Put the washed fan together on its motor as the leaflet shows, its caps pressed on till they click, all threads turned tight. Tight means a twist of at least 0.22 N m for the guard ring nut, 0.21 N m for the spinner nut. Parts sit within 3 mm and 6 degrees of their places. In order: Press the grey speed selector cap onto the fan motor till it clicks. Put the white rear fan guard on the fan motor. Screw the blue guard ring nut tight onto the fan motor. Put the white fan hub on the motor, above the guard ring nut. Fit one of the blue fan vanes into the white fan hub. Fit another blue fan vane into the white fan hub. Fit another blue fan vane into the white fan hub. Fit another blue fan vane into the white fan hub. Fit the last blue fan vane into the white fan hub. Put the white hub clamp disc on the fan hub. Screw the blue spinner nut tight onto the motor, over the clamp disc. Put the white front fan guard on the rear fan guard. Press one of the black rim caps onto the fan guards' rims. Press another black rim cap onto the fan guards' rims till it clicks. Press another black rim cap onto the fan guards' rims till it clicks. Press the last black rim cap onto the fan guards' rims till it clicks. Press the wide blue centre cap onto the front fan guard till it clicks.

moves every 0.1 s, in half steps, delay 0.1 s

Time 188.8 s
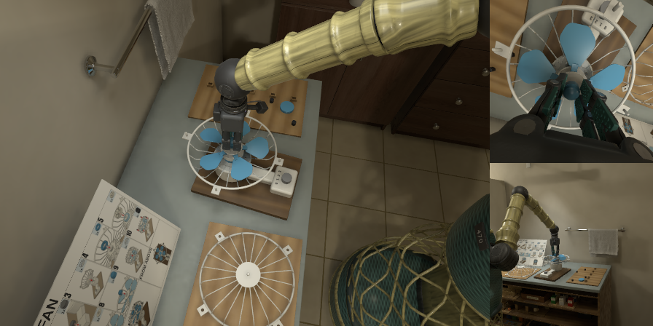C560 R503693379500600499487499401027e591560344

hold
hold
hold
hold
R502500499500498500510
hold
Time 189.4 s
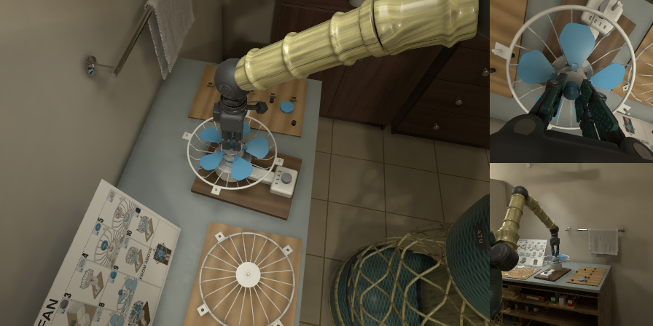C560 R503693379500600499489499401027e591560345

hold
R499498498
R499496498
R500482500
R502462499
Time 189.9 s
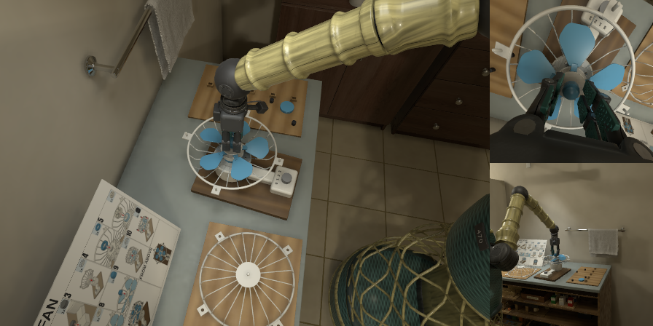C560 R503692379500600499489499401037e592559345

R505438494500496500500
R506420484500488500473
R515432458500466500500
R523456430500444500500e546460494
R529486414502432499500e539468499
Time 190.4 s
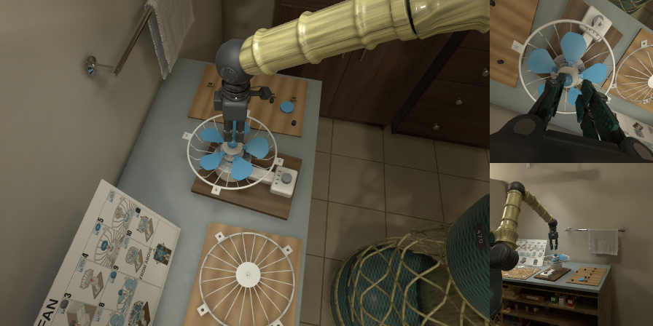C560 R505676373499600499508499400010e602550342

R531508407502428499500
R531520407500426500500
R531522407500426500500
R531530409500428500500
R529540410500430500500e498498513
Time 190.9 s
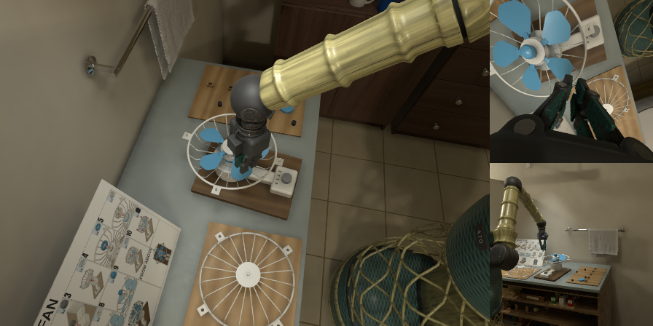C560 R513679348500600500569501428009e608546341

R525554417498434501500e486508515
R522568427498442501500e473520508
R520584442500454500500e461532501
R514592456500466500500
R508594472499478498500
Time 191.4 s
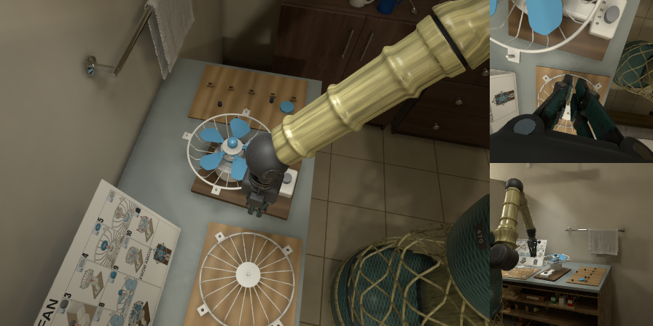C560 R520697328499600500597501474009e600552341

R506586484500488500500
R502568493498494501500
R501548498
R501526502
hold
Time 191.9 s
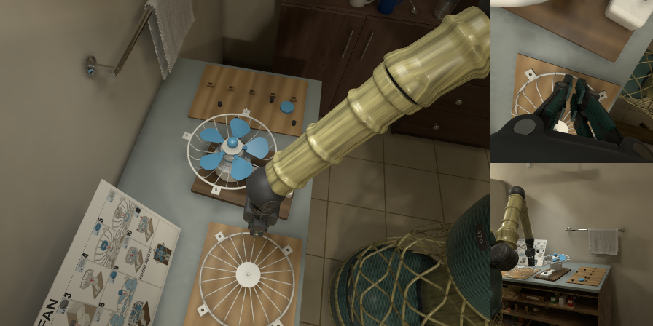C560 R521716325500600499598500483009e591561340

hold
hold
hold
hold
R499512502502502499500
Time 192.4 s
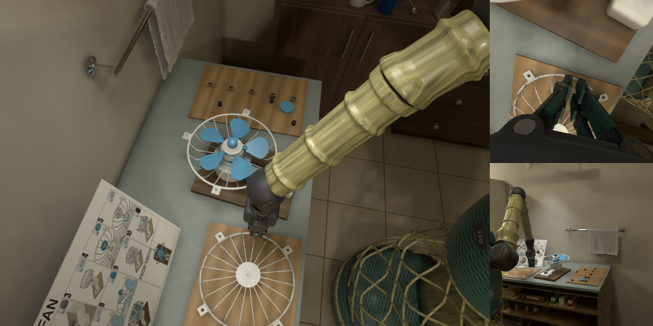C560 R521717325500600499598500483009e591561340

R497526505502504499500
R497538503
R498544501
R500546500e477530499
R500542500e477528501
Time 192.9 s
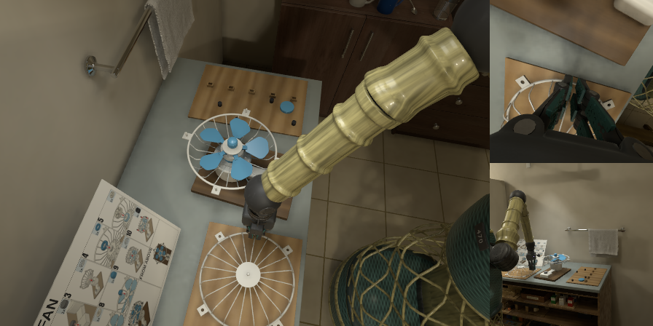C560 R520727326500600500598500481009e585568338

R500536500e481522499
R500526500e486518496
R502514499e493510498
Re499502498
R499500498
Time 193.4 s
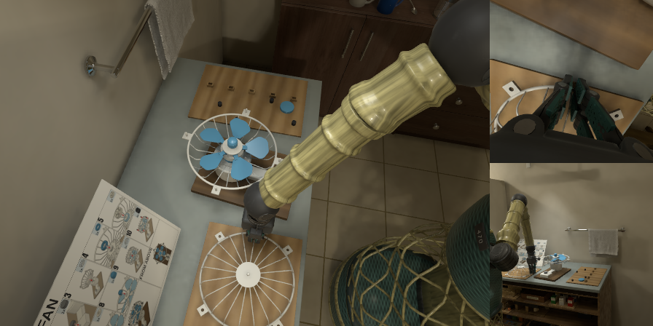C560 R520733326500600500598500481009e582572338

R499500496
hold
hold
R500500500500502500491
hold
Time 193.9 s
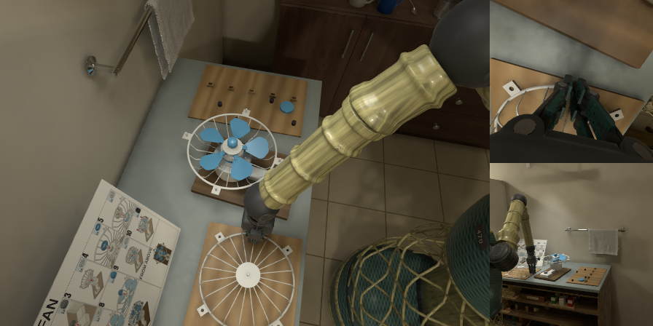C560 R520733325500600500598500480009e582572337

R499500498500500500500
hold
hold
hold
R502478499
R502454499
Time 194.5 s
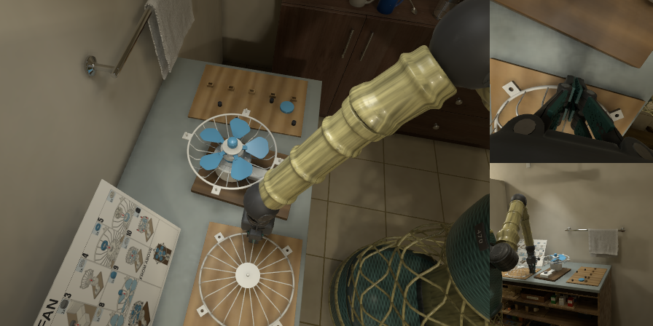C560 R520732325500600500598500480002e583571337

R501426502e536452516
R498406507498498501500e543444527
R493396519498496501500e550440533
R490396530499494498500e548444542
R484402544499490498500
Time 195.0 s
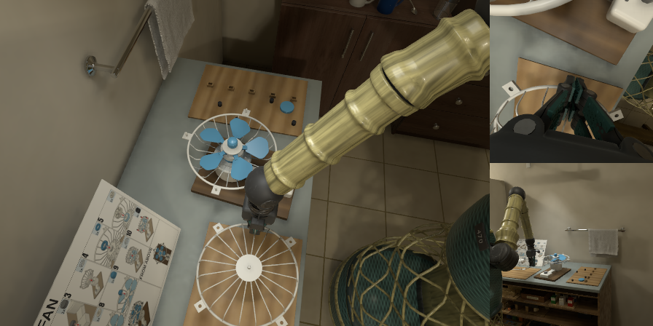C560 R519710328499600501598501483002e595556343

R476412559498486501500
R469426576498482501500
R466440588500478500500
R462454595500476500500e501500587
R460466598500478500500e496508591
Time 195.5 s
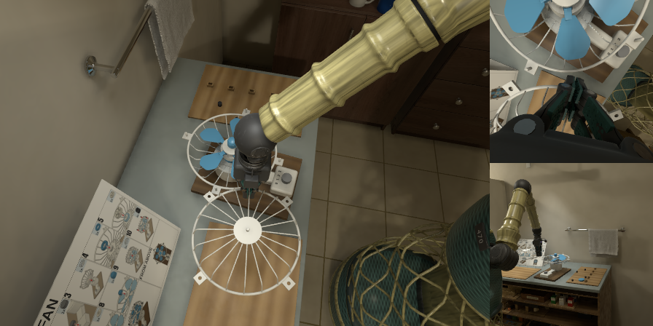C560 R512689347500600501600500500002e600551362

R459472600500478500500
R459472600500476500500
R459472600500476500500
R460472602498476501500
R460472602498476501500e498528582
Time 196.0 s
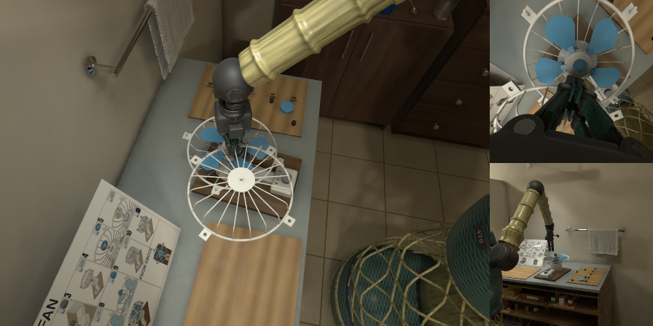C560 R500681375500600500598500522002e599555384

R459474600500476500500e496532576
R459480600501476502500
R462494595501476502500
R470528574500482500500
R479560548500488500500
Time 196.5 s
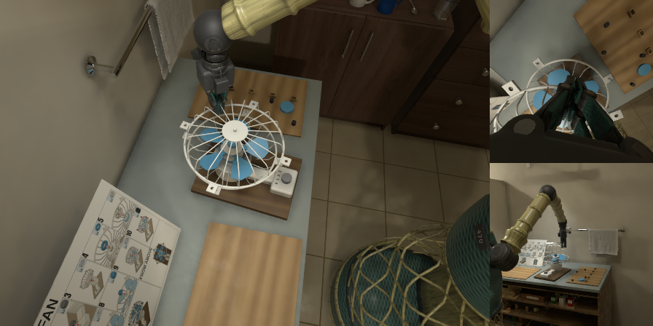C560 R489677402499600500590501544002e596566402

R488564522
R497546503e485524513
R503522495
hold
hold
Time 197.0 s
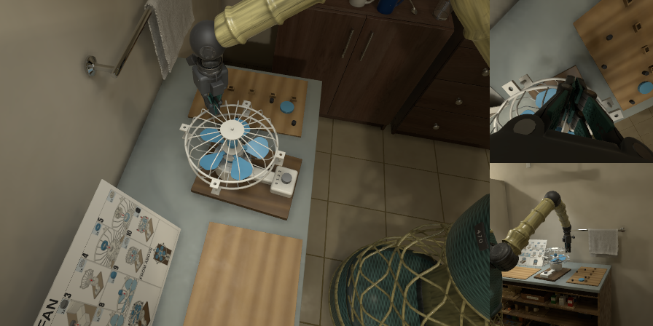C560 R487690406499600500588500547002e592571404

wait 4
R500498500
hold
R502500499498500499500
R502506499
R500510500
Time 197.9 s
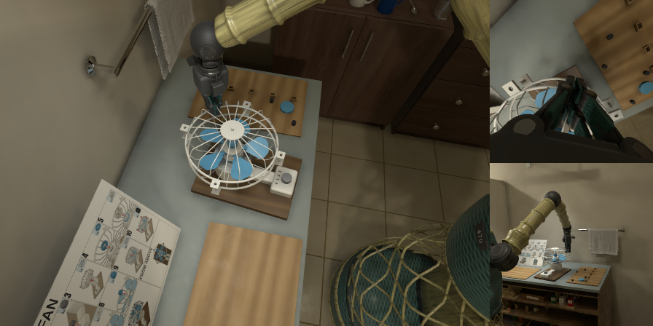C560 R487690406500600500588500547002e592572405

R500510500
R502510499
R502510499
R502510499499498498500
R500510500
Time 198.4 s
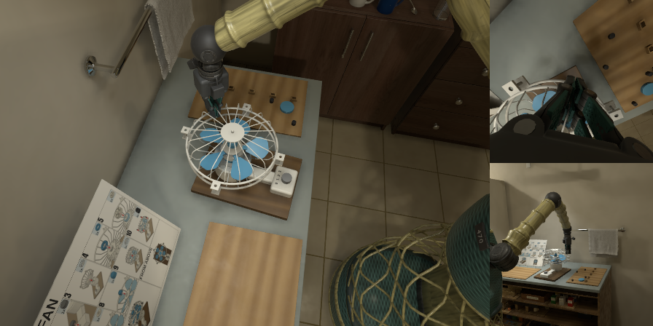C560 R488694406500600500588500547002e591573405

R499510498498500499500
R501508498
R502508499
R500508500
R500510500
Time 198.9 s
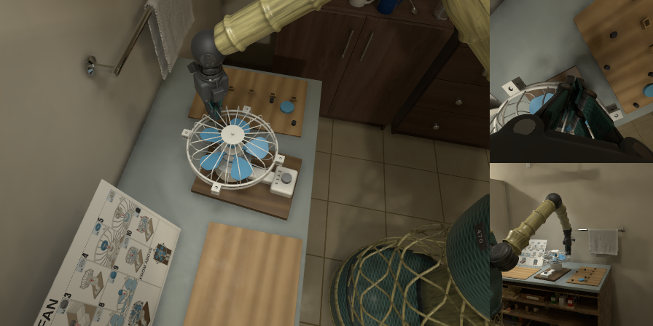C560 R488697407500600499588500547002e590575405

R499510498
R501510498
R501510498
R502510499
R500498500
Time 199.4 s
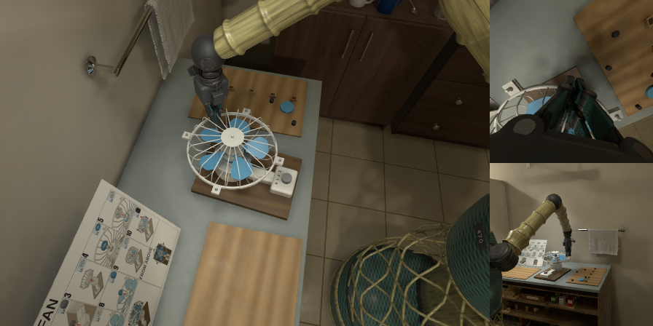C560 R487699406501600499588500547002e589576405

hold
hold
hold
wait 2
R501498498500500500510
R500500500500500500504
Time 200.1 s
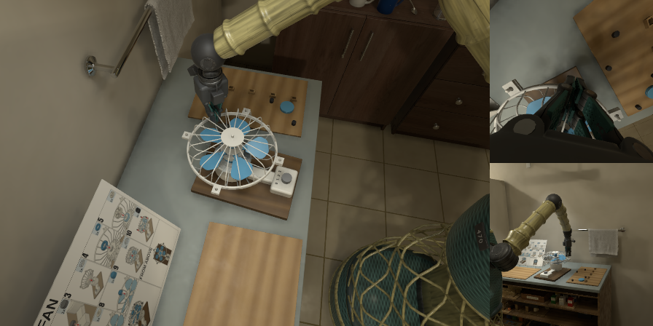C560 R487699406500600499588500547006e589576405

R500496500500500500500
R500478500
R500454500
R502426499
R501408504500502500516
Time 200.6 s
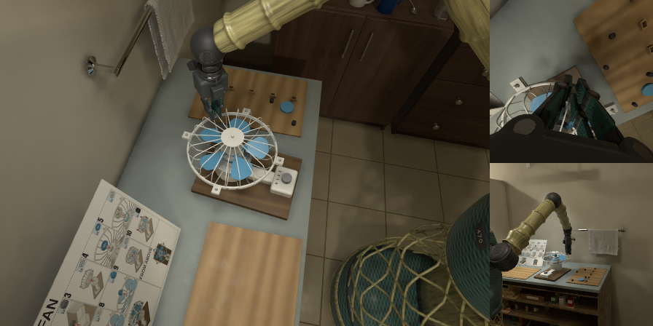C560 R487690407500600499588500547010e592572404

R502414527500508500500e530472508
R503434553500514500500e525484522
R504480584500522500500e514504531
R503518601500526500500e501522537
R504544605500528500500e493536540
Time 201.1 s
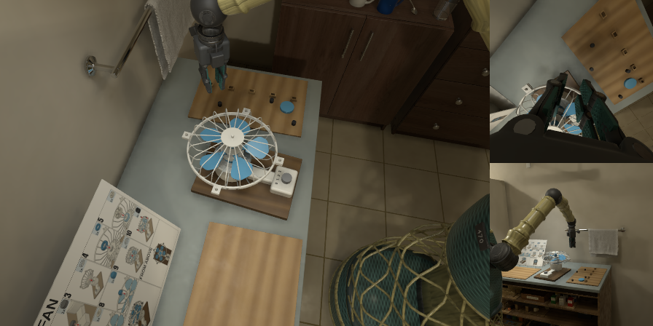C560 R488678423500600499594500533026e597570410

R504550603500526500500e491540538
R506564590502524499500e486546536
R504576576502522501500
R503594558501516502500
R502602541500510500500
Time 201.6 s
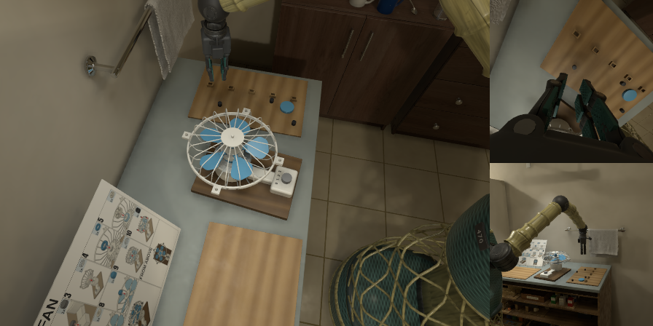C560 R489697446500600499599500512026e593583420

R501602525502506499500
R500594513502504501500
R501574502
R502550499e489530512
R502524499e496516507
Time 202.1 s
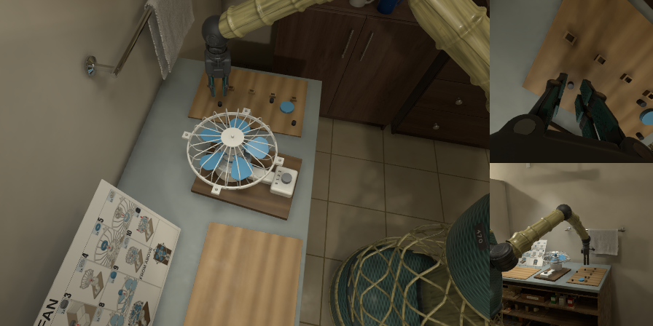C560 R489720450500600500600500509026e586596422

R500506500500500500500
hold
hold
hold
hold
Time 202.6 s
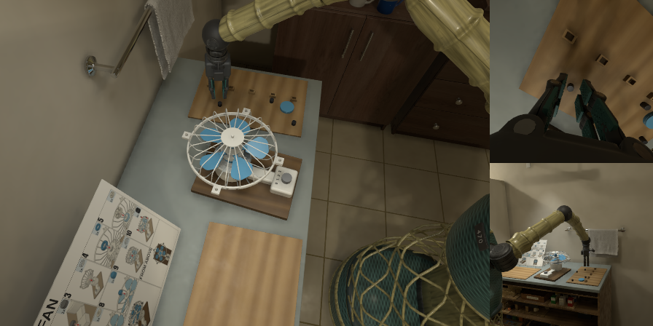C560 R489721450500600500600500509026e586596423

hold
R502512499500502500500
R504524499
R502536499
R500538500
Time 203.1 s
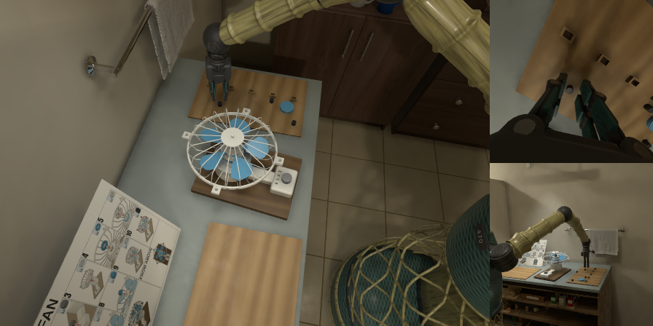C560 R490726450500600500600500508026e585599423

R502532499
R502522499
R499510498
hold
hold
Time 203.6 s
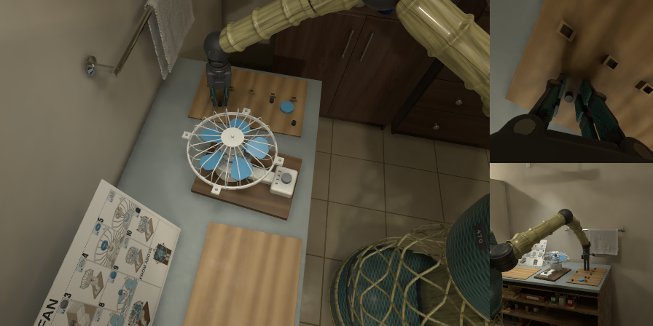C560 R490731450500600500600500508026e583602423

R502500499500500500474
hold
hold
hold
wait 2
R499478498
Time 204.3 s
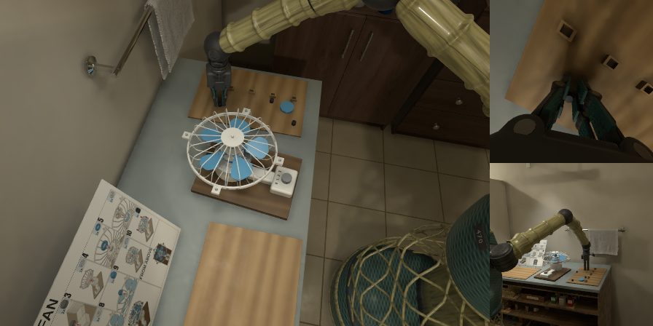C560 R490732451500600500600500508015e583602423

R499454498
R501426498
R503410497e527448498
R505398494500502500500e530442497
R508394491499504498500e533438490
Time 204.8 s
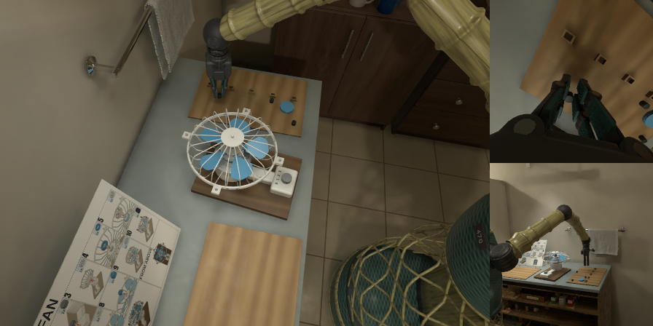C560 R490715450499600500600501508015e589590422

R514392483501506498500e535432483
R523396472502510499500
R533406457500514500500
R543418443499518498500
R553434432499522498500
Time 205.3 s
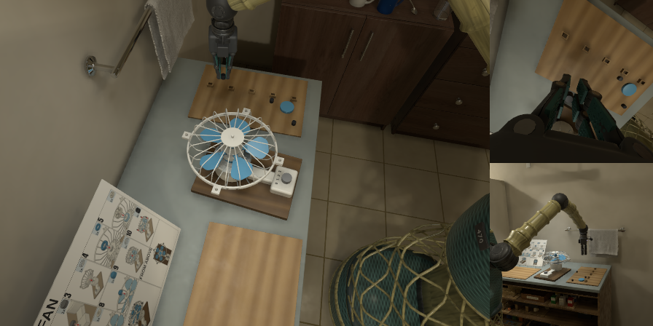C560 R496688443499600500600501499015e600569415

R559450424499526498500
R565466418498528499500
R563486418498526499500e539442451
R549524435499522498500e516470464
R531558457499514498500e491498478
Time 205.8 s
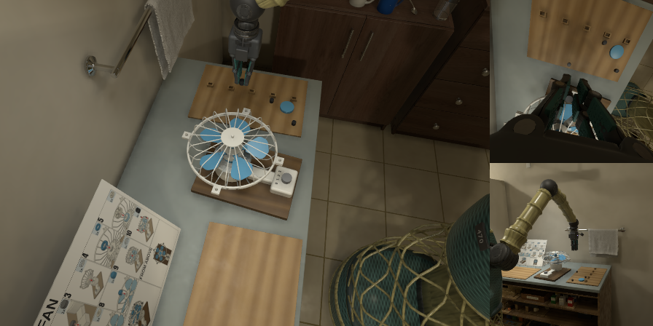C560 R512678423499600500597501475015e610552401

R515566479498508499500
R505550494
R502522499
hold
hold
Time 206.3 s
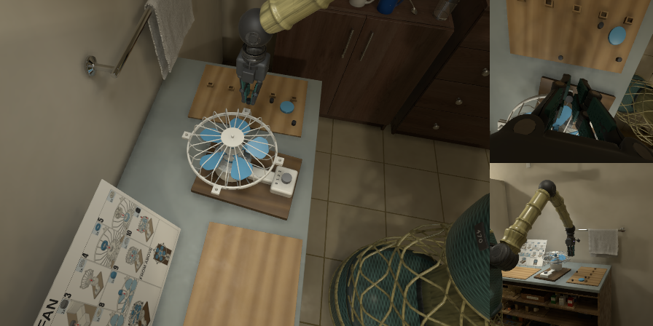C560 R515690419500600499595500470015e607555400

R499500498
hold
hold
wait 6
R499502496
R496504493498500501500
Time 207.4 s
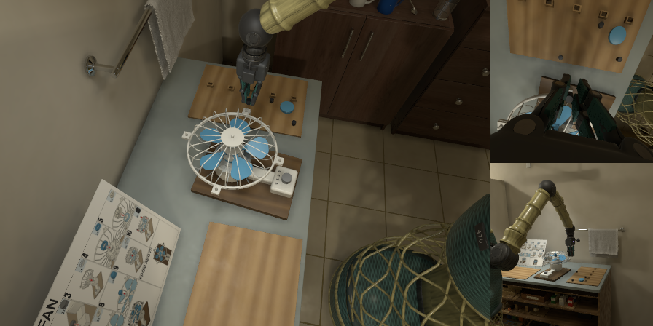C560 R515690419500600499595500470015e606555400

R495506491496500501500
R495506491496500501500
R496508493497500503500
R496508495
R499510496498500501500
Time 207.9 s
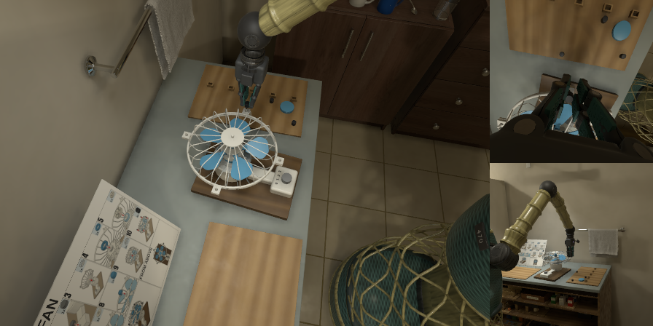C560 R514692417498600497595500470015e606557402

R499510496
R499510496
R499510498
R502512499
R502512499
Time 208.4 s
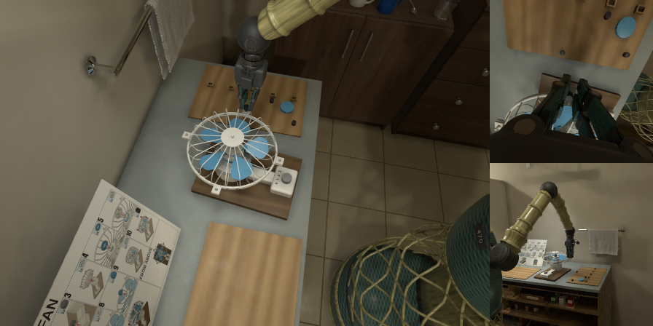C560 R514695416498600496595500470015e604558402

R500508500
R500504500
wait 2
R500508500
R500512500
R500516500
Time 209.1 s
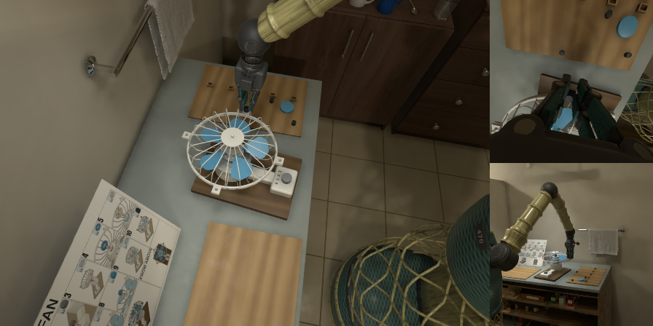C560 R514696416498600496595500470015e604559403

R500518500
hold
hold
R500512500
R500510500
hold
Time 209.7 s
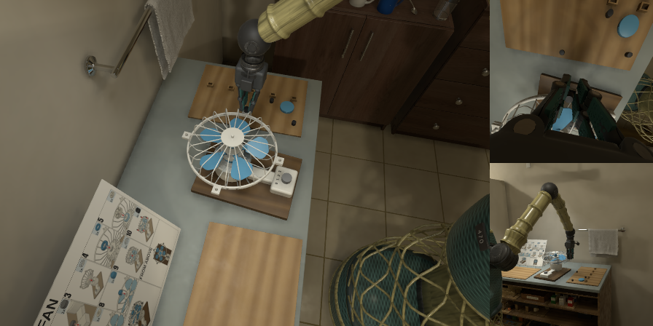C560 R514697416498600495595500470015e604559403

hold
R500506500
R500504500500500500510
R500504500500500500508
hold
hold
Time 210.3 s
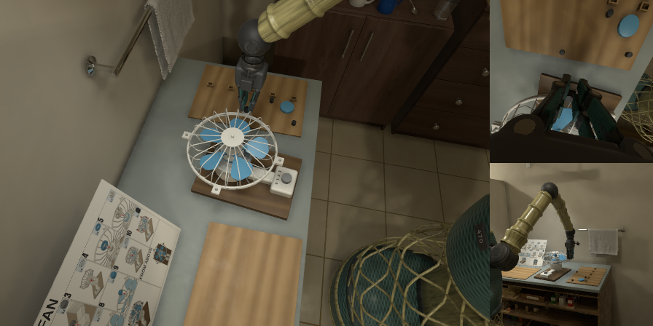C560 R514697416498600495595500470016e604559403

hold
hold
R502494499
R502480499e509492502
R502464499500498500500e519484501
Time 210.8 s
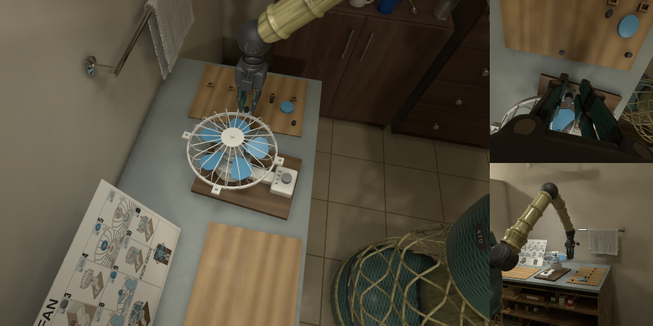C560 R514696416498600495595500470023e604558403

R509442502500494500500e532474501
R521430506502490499503e545464505
R549442517502476499500
R576468525502462499500
R591498531504454499500
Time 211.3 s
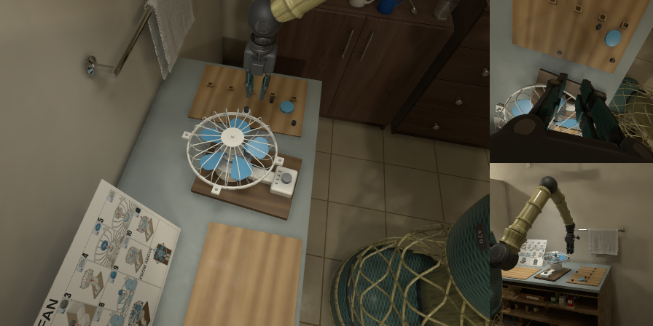C560 R524682420499600496599501488026e619550408

R593518533504452499500e567488551
R588532530504454499500e560498555
R584544529504456499500
R575562526504462499500
R560576520502470499500
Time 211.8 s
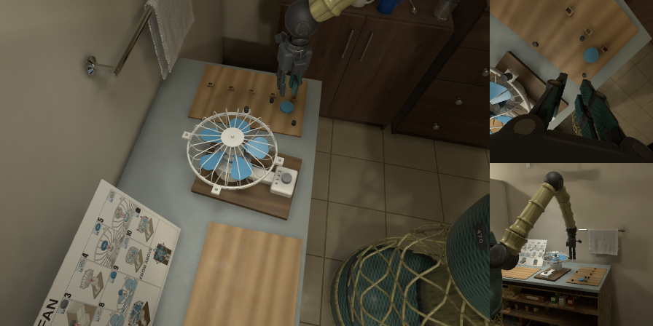C560 R547692428499600499596501529026e632549420

R542588515502478499500e483532534
R529592512502484499500
R518590505500490500500
R509578502500496500500
R504560499
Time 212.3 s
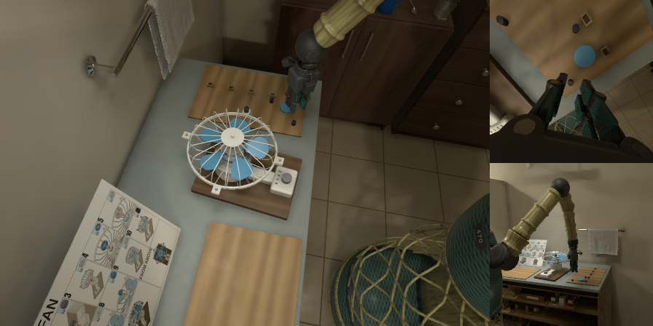C560 R555716431500600500591500542026e624559427

R501542498
R500522500
R500506500
hold
hold
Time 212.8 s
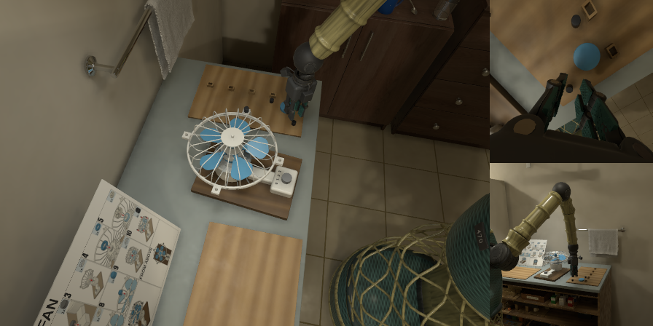C560 R555722431500600500591500542026e619562427

hold
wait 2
R499518498e490514507
R499538498
R500546500
R498538501
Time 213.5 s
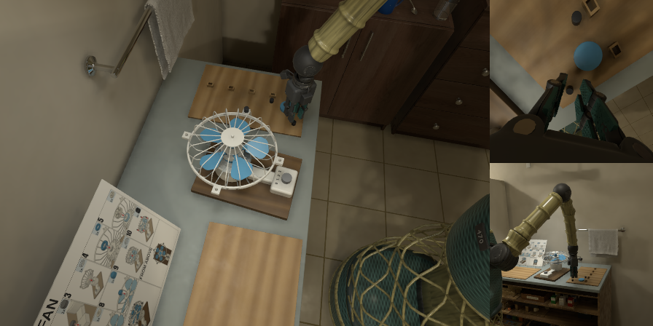C560 R555727431500600500591500542026e615566428

R499520498
R501506498500500500500
hold
hold
R500498500500500500474
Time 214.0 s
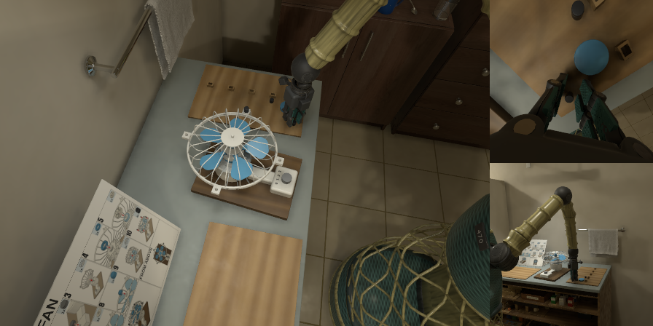C560 R555731431500600500591500542026e613568428

hold
hold
R499500498
hold
hold
R500480500
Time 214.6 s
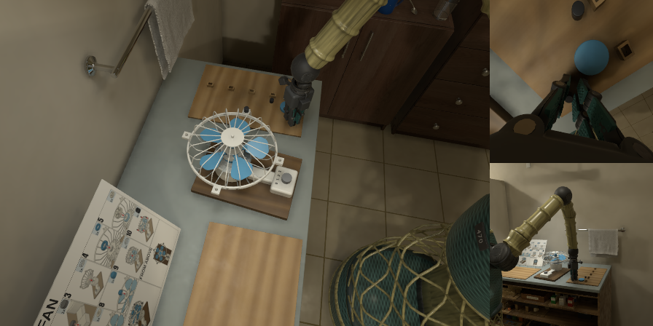C560 R555731431500600500591500542015e613568428

R499458498
R497432497e543462497
R494416495e553456497
R483406491500496500500e553458495
R469402486499490498500e545464491
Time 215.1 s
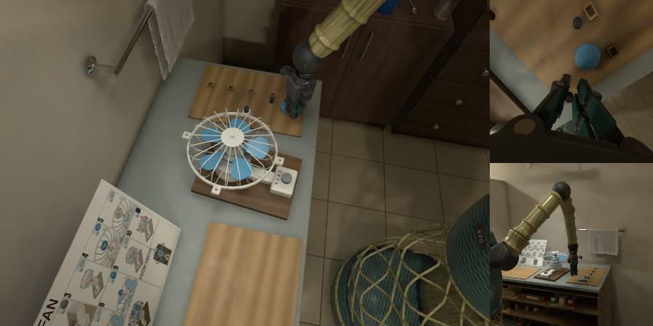C560 R554715430500600500591500542015e624558426

R454406480501488498500e530474489
R442416474500484500500
R428430469500482500500
R421442465500480500500
R413454461500478500500
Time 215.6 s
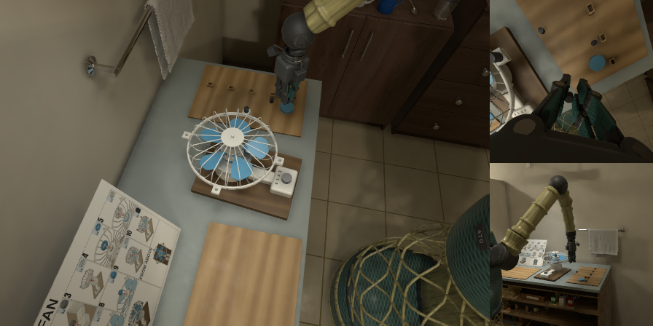C560 R538692424500600500584500555015e627554423

R409462461500476500500e458522492
R407466461501476502500
R407468461499476502500
R406468459499474502500
R406470459501476502500
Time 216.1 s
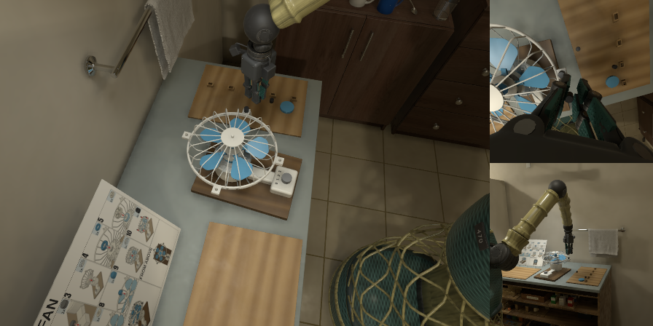C560 R513682413501600500569500572015e613560418

R406470459501476502500e443534477
R406468459501476502500e444538479
R407468461501476502500
R408470459501476502500
R408474457501474502500
